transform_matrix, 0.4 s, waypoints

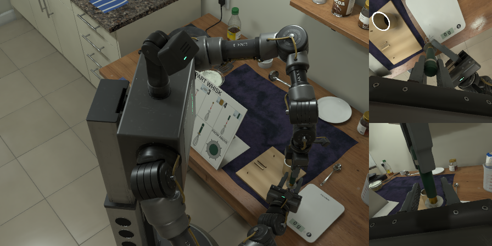R 494 39 202, 36 93 -1, 93 -36 0, 43. L 493 38 252, -1 -4 -100, 7 -100 4, 24. Base. Camera 282 -963 1570, -11 66 -74, 99 13 -4
right matrix: 0.009 0.934 0.356 0.494 0.011 -0.357 0.934 0.039 1.000 -0.005 -0.014 0.202; gripper: 0.043
left matrix: 0.998 0.067 -0.010 0.493 0.067 -0.997 -0.037 0.038 -0.012 0.036 -0.999 0.252; gripper: 0.024
base: 0.000 0.000 0.000

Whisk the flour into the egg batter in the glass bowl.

right matrix: 0.010 0.934 0.357 0.492 0.010 -0.357 0.934 0.035 1.000 -0.006 -0.012 0.202; gripper: 0.048
left matrix: 0.998 0.067 -0.010 0.493 0.067 -0.997 -0.037 0.038 -0.013 0.037 -0.999 0.252; gripper: 0.000
